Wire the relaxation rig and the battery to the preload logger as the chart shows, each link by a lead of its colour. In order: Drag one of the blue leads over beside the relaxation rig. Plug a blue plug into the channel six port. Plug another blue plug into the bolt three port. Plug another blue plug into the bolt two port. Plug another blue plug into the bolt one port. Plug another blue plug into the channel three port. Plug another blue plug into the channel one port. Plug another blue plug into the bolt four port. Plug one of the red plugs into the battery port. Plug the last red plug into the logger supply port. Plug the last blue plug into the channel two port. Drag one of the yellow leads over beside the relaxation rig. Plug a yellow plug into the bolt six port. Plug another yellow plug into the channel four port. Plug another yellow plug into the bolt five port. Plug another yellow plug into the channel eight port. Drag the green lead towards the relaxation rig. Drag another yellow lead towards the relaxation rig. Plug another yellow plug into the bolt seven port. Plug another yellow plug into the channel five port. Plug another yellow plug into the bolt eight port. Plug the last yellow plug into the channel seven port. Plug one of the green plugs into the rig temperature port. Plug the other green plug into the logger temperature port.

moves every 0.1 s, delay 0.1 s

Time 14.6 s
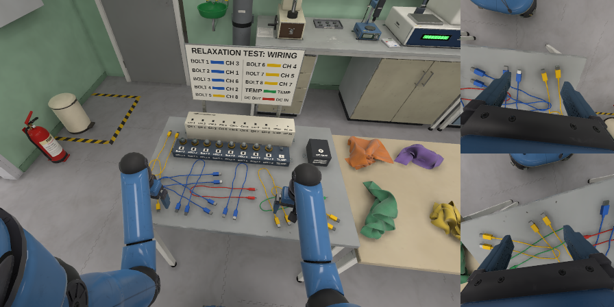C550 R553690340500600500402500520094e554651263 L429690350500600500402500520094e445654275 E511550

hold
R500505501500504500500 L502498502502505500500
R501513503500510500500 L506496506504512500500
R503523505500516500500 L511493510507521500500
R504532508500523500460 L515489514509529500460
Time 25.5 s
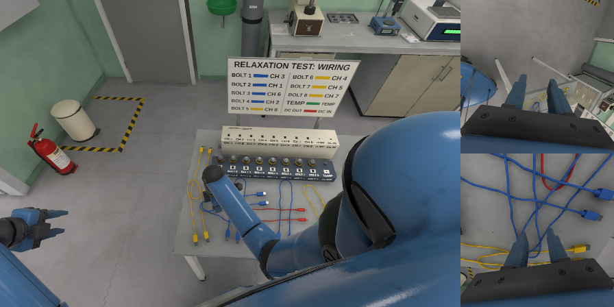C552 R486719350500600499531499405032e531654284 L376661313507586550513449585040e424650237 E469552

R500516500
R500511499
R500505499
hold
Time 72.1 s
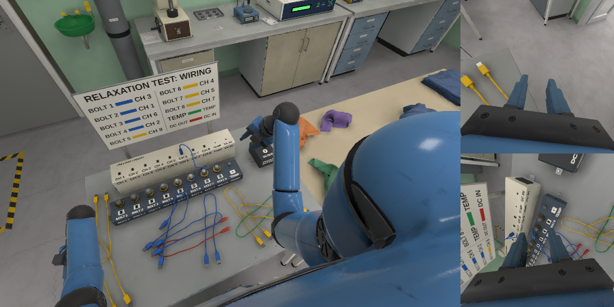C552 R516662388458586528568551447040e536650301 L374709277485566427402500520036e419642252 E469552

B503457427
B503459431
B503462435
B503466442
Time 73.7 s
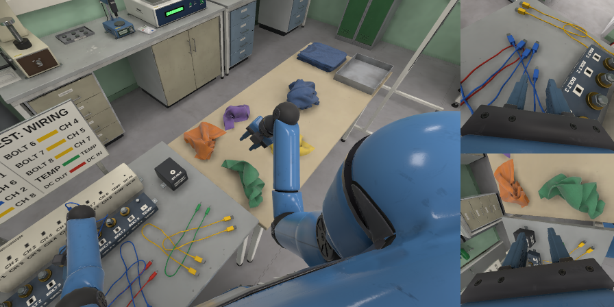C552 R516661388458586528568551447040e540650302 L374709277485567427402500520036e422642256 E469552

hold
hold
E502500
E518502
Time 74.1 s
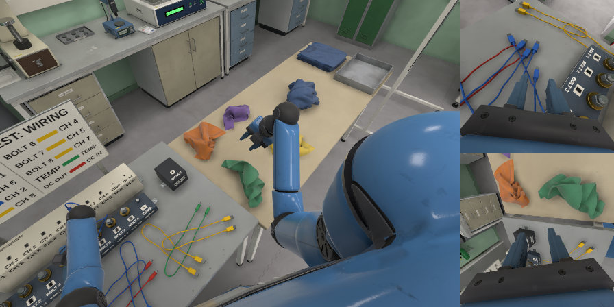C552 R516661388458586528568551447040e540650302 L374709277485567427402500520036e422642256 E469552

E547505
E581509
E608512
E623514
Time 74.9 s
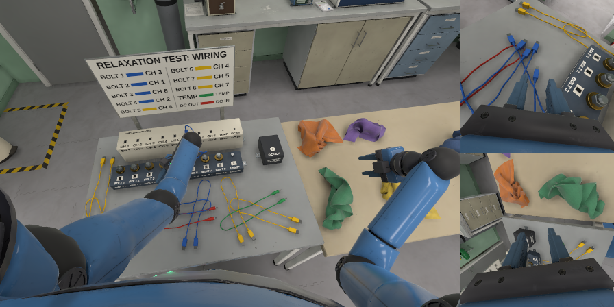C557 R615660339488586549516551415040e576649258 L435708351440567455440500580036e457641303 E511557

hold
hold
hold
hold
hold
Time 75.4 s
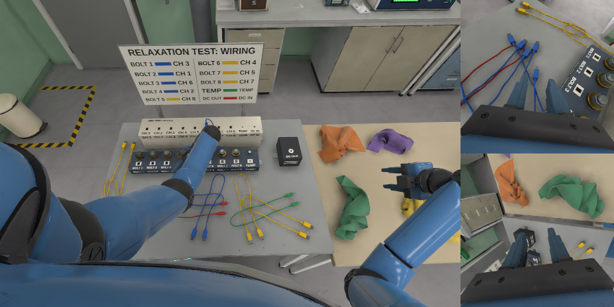C557 R623660329492586550509551414040e577648252 L445708356437567461447500585036e463640306 E516558

L500501500
L500505500
L499508499
L499508500
L499508500
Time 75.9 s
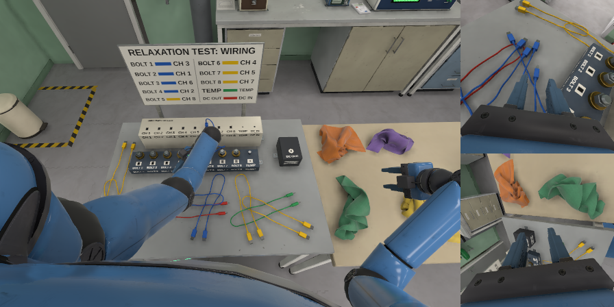C557 R623660329492586550509551414040e577648252 L445709356437566460447500585036e463640307 E516558

hold
hold
hold
hold
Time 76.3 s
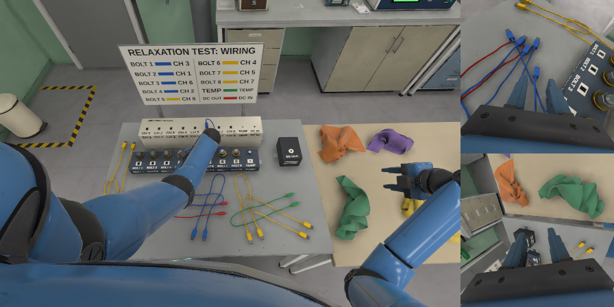C557 R623660329492586550509551414040e577648252 L444712356437567461447500585036e463639308 E516558

L492507494503501495485
L484513489506502490500
L482517487504501493500
L484518490502501498500
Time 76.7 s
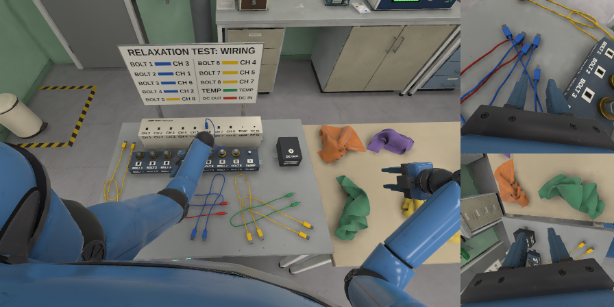C557 R623660329492586550509551414040e577648252 L440716352442574465448500586036e459644301 E516558

L488515493
L492511496500500500500
L497506498
hold
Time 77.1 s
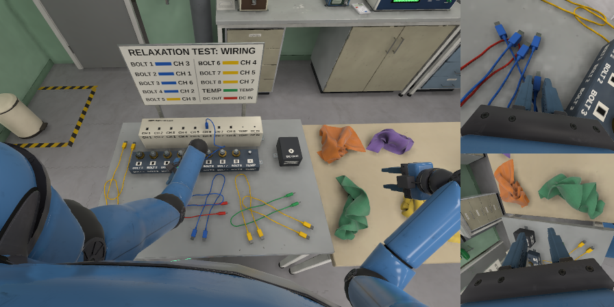C557 R623660329492586550509551414040e577648252 L435722350443574466449500586021e457646298 E516558

hold
hold
L499500500500500500479
L499500500
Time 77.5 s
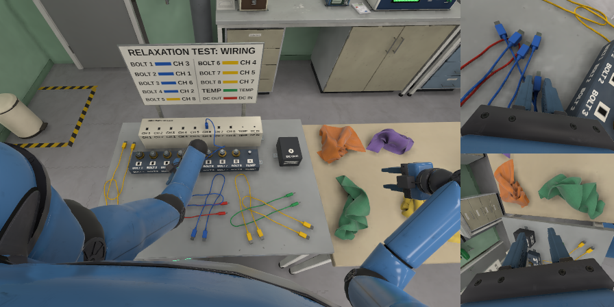C557 R623660329492586550509551414040e577648252 L435722350443574466449500586021e457646298 E516558

hold
hold
hold
hold
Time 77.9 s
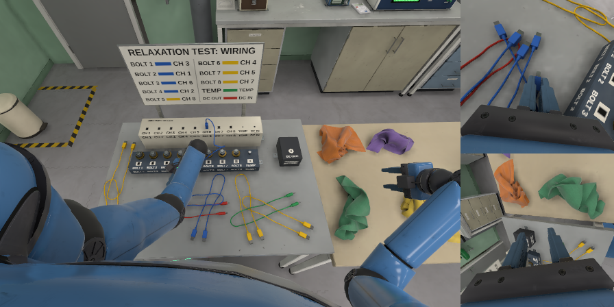C557 R623660329492586550509551414040e577648252 L435722350443574466449500586012e457646298 E516558

hold
hold
L499488500
L499475501501499500500
L498470506509493497500
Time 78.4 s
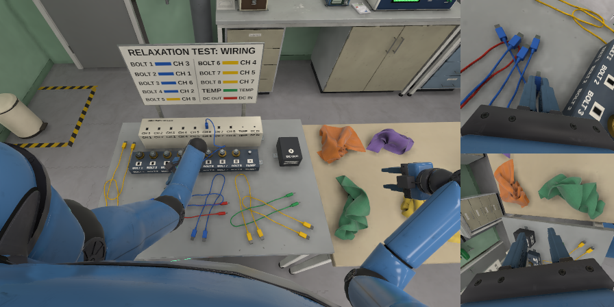C557 R623660329492586550509551414040e577648252 L435718350443575466449500586012e457646296 E516558

L496469513518487494500
L495474516524483491500
L495480517526481489500
L495483518526481488500
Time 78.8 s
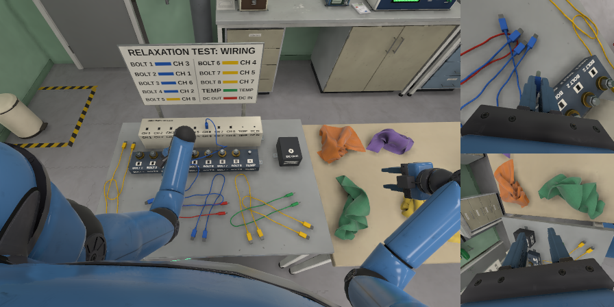C557 R623660329492586550509551414040e577648252 L434706356458588480431484571012e453649289 E516558

L495484518526482488500
L495486517527482487500
L496487516527483486500
L496490516527484486500
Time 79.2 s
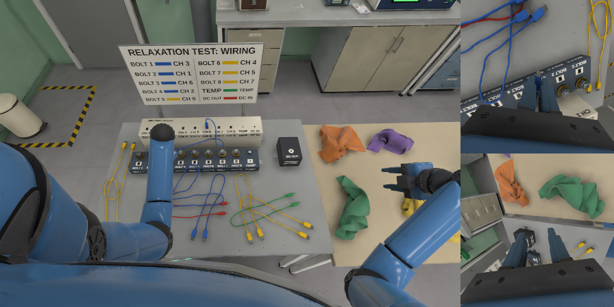C557 R623660329492586550509551414040e577648252 L432700363479597509411477540012e450652280 E516558

L496494517527485485500
L496499518527486485500
L497503518527486485500
L497510515524488487500
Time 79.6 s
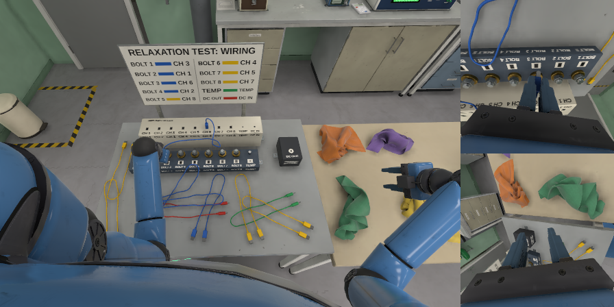C557 R623660329492586550509551414040e577648252 L430698370493591540402486513012e449653269 E516558

L498516511519491490500
L499519505510495495500
L500519501
L500512499
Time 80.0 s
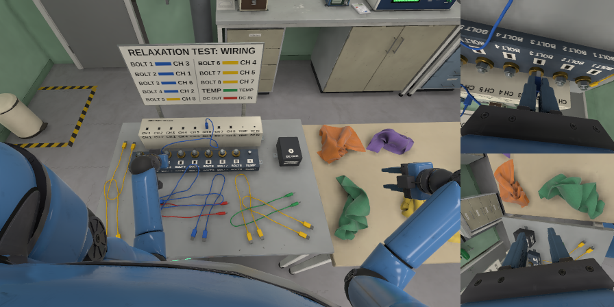C557 R623660329492586550509551414040e577648252 L429704375498578563400500497012e451654262 E516558

L500504499
hold
hold
hold
L501502500
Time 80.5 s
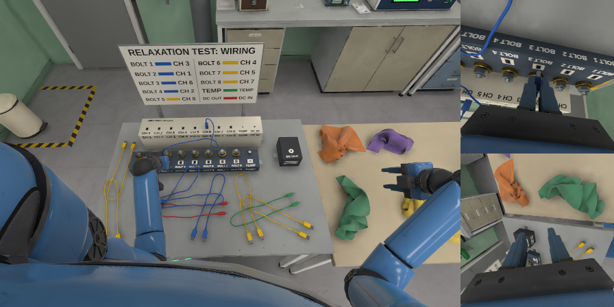C557 R623660329492586550509551414040e577648252 L429707375498578563400500497012e451654261 E516558

L501504500500501500500
L501505500
L501505499
L501505499
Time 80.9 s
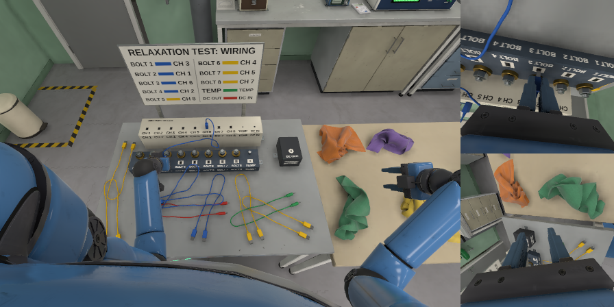C557 R623660329492586550509551414040e577648252 L429708375499578563400500498012e451654261 E516558

L500505500
L500505500
L500506500
L500508500
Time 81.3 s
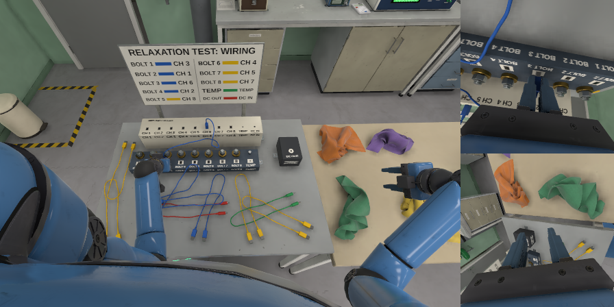C557 R623660329492586550509551414040e577648253 L430710375499577563400500498012e451654262 E516558

L500509500
L500509500
L500511500
L500512501
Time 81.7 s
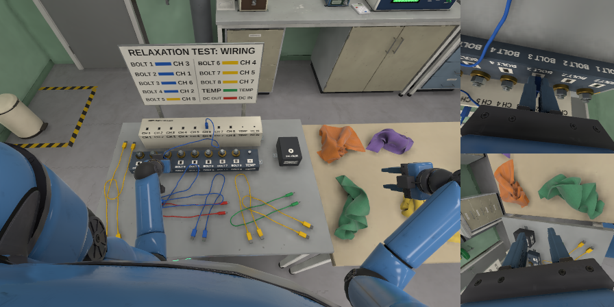C557 R623660330492586550509551414040e577648253 L429712376499577564400500498012e450654262 E516558

hold
L501505500
L501503500
L501500500
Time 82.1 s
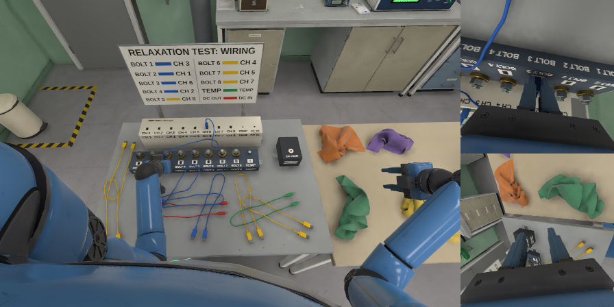C557 R623660329492586550509551414040e577648253 L429713375499577564400500498012e451654262 E516558

L500498500
hold
hold
L501499500500500500513
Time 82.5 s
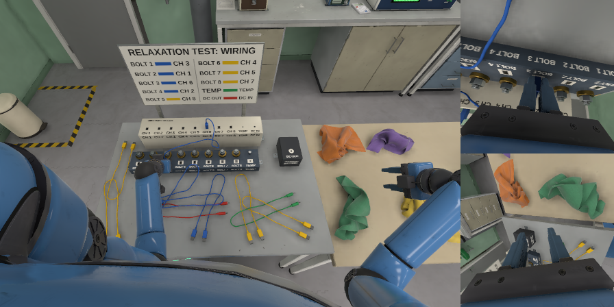C557 R623660329492586550509551414040e577648252 L430712375499578563400500498012e451654261 E516558

L501500500
hold
hold
hold
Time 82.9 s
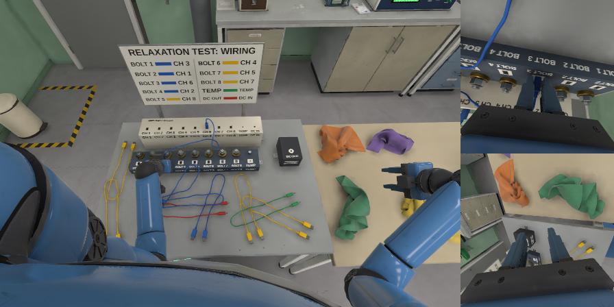C557 R623660329492586550509551414040e578648252 L430713375499578563400500498017e451654262 E516558

L500500500
hold
L499500500
hold
hold
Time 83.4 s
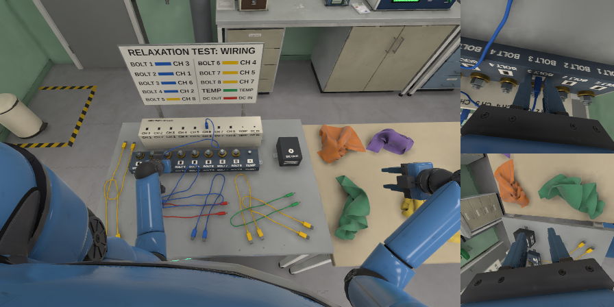C557 R623660329492586550509551414040e577648252 L430713375499578563400500498025e450654262 E516558

hold
L500489493
L500477485
L501466475496503503500
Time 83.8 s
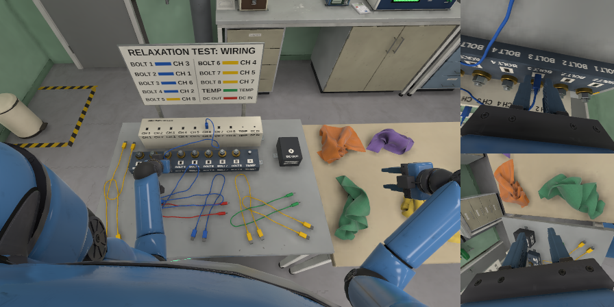C557 R623660329492586550509551414040e577648252 L430709373499578563400500498025e451654260 E516558

L501459469490507508511
L499462468483511514500
L499472470478514518500
L499486474475515518500
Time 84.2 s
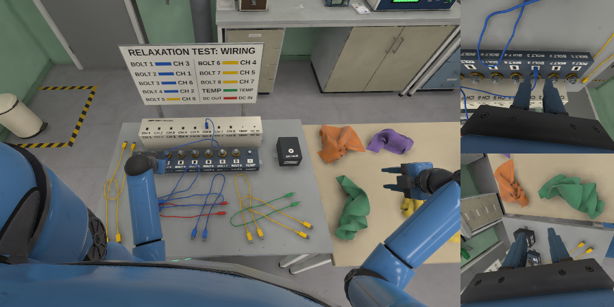C557 R623660329492586550509551414040e577648253 L429693360493588548402485512025e452654255 E516558

L498499478474515518500
L498510482473515518500
L499517484473515518500
L499520486473515518500
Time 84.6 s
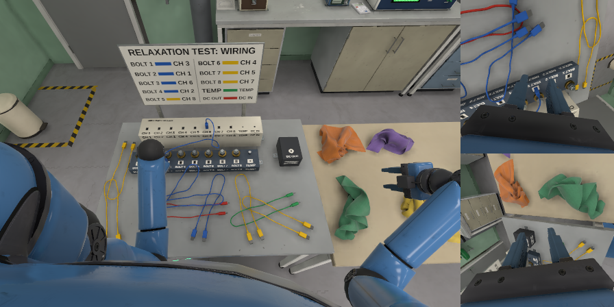C557 R623660329492586550509551414040e577648252 L429694350474595515415470543036e451654262 E516558

L500521487474515517500
L500521488474515517500
L500521488474515517500
L500520488474516517500
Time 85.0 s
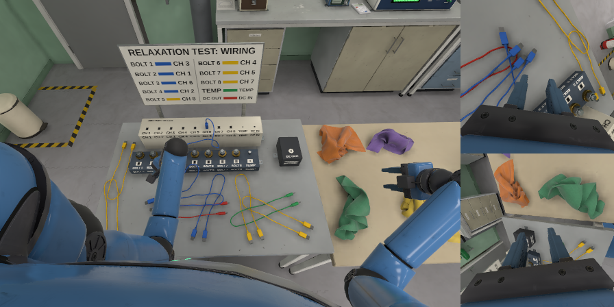C557 R623660329492586550509551414040e577648252 L429704345449585487436473572036e452653271 E516558

L499519487475516516500
L499516488478514514500
L500513490482512511500
L500510493486509508500
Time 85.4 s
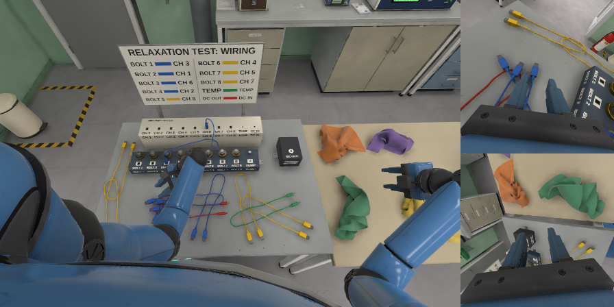C557 R623660329492586550509551414040e577648252 L428711339427563474460491591036e455652279 E516558

L499507495490506506500
L499503497495503503500
hold
L500500500
